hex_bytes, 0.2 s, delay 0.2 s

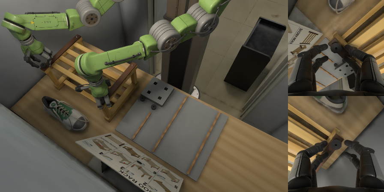R -550 811 668, 0 100 0, -100 0 -7, 43, tips 18 -29 147, 18 30 147, -18 29 146, -18 -29 146. L -214 811 445, 1 100 0, -21 0 98, 43, tips 18 30 147, 18 -29 147, -18 -29 147, -18 29 147. Base. Camera 1024, -4 87 49, 100 4 0

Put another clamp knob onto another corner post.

7FE7FA74B800800800A8F8008008008008008008008008008008008007F97FB74E800800800A91800800800800800800800800800800800800800800800
